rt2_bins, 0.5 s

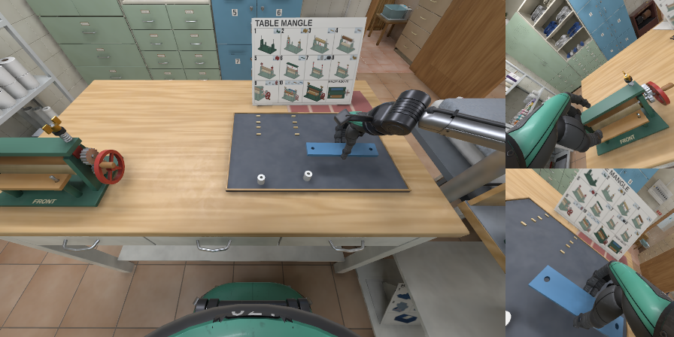R 533 -265 78, 4 1 -100, 100 0 4, 40, tips 15 1 125, 21 56 124, 3 55 123, -9 33 68, -20 34 62. L 335 579 254, 17 2 -99, -98 -10 -17, 24, tips 22 -28 125, 21 -99 125, 5 -36 72, -9 -33 67, -19 -33 62. Base. Head 0 46. Camera 134 0 484, 60 0 -80, 0 -100 0

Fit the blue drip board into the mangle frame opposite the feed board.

0 130 206 170 128 139 127 188 128 128 128 128 128 128 128 128 128 128 128 128 128 128 128 128 128 128 128 128 128 191 128 128 128 128 128 128 128 128 128 128 128 128 128 128 128 128 128 128 128 128
